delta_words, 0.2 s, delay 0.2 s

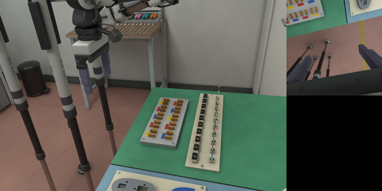R -153 298 631, 0 100 0, -29 0 -96, 110. Base. Camera 1346, -4 50 87, 100 8 0

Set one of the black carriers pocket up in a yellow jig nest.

R right 50 down 31 near 18 close 40 B500500500
